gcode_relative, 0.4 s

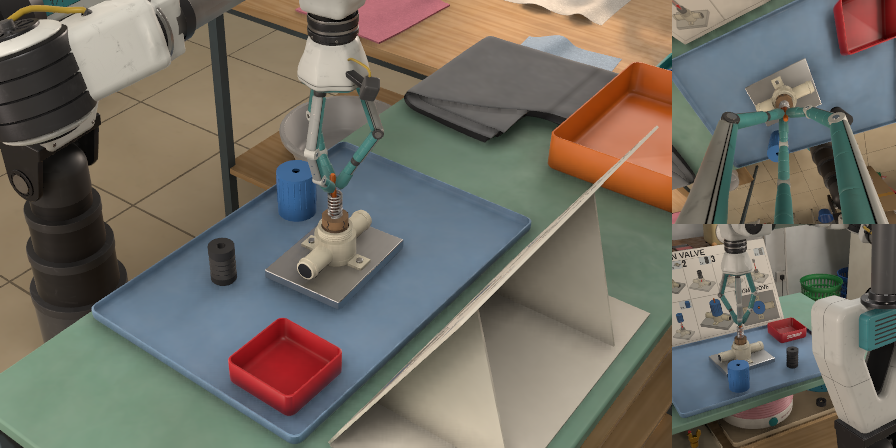R 506 32 140, 0 0 -100, -83 -56 0, 3, tips 0 -6 199, 8 6 199, -7 3 199. Camera 1081 -842 843, -44 67 -59, 84 54 -1

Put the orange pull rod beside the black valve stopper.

G91 G1 X0.5 Y-0.2 Z6.9 A0.0 B0.0 C0.0 S0.5
M100 (index) 0.5 -1.0 -0.3
